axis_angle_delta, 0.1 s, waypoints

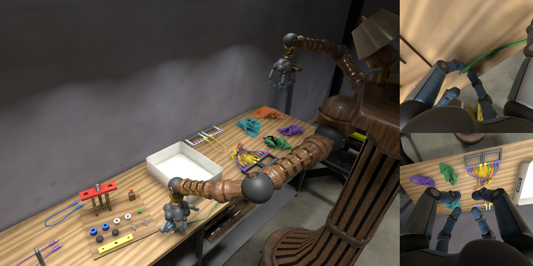R 570 -153 526, 0 0 -100, 81 58 0, 44, tips 0 -32 178, 31 0 179, 0 31 178, -32 0 179. L 484 754 27, 0 1 -100, 3 -100 -1, 163, tips 0 148 155, 17 0 179, 0 -34 132, -17 0 179. Base. Camera -195 1324 1170, 59 -60 -54, -69 -72 5

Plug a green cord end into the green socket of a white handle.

right position: -0.1 0.0 0.0; rotation: 0.20 -0.13 -0.97 0.6; gripper: 4.4; thumb: 0.0 0.0 0.0; index: 0.0 0.0 0.0; middle: 0.0 0.0 0.0; ring: 0.0 0.0 0.0
left position: 0.1 -0.1 -0.9; rotation: 0.70 -0.70 -0.10 0.1; gripper: 16.3; thumb: 0.0 0.0 0.0; index: 0.0 0.0 0.0; middle: 0.0 0.1 0.0; ring: 0.0 0.0 0.0
base: 0.0 0.0 0.0
